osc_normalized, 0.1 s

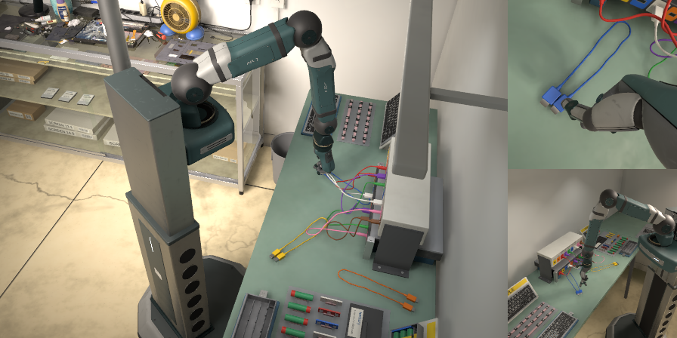R 449 -148 53, -2 60 -80, 3 -80 -60, 0, tips 58 48 114, 20 45 120, 5 40 64. Base. Camera -527 -981 1255, 46 56 -69, 77 -63 0

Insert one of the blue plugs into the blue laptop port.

[0.045, -0.024, -0.025, 0.001, -0.001, -0.014, 1.00, 0.000, 0.000, 0.000, 0.000, 0.000, 0.000, 0.000, 0.000, 0.000, 0.000, 0.000, 0.000]
